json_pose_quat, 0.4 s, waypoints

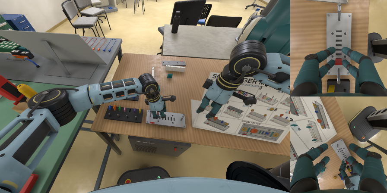R 328 -285 210, 0 0 -100, -72 69 0, 48, tips 19 -32 131, 19 32 131, -19 32 131, -19 -32 131. L 403 -134 69, -9 -33 -94, -97 26 0, 14, tips 19 15 131, 19 -15 131, -19 -16 131, -19 16 131. Base. Camera 127 -12 589, 60 -8 -79, -13 -99 0
{"right": {"position": [0.328, -0.285, 0.210], "rotation": [0.001, 0.392, -0.920, -0.002], "gripper": 0.048, "thumb": [0.019, -0.032, 0.131], "index": [0.019, 0.032, 0.131], "middle": [-0.019, 0.032, 0.131], "ring": [-0.019, -0.032, 0.131]}, "left": {"position": [0.403, -0.134, 0.069], "rotation": [0.137, 0.601, -0.781, 0.105], "gripper": 0.014, "thumb": [0.019, 0.015, 0.131], "index": [0.019, -0.015, 0.131], "middle": [-0.019, -0.016, 0.131], "ring": [-0.019, 0.016, 0.131]}, "base": [0.000, 0.000, 0.000]}

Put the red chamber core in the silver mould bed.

{"right": {"position": [0.329, -0.284, 0.210]}, "left": {"position": [0.402, -0.133, 0.067], "rotation": [0.142, 0.600, -0.780, 0.109], "middle": [-0.019, -0.009, 0.129], "ring": [-0.019, 0.009, 0.129]}}
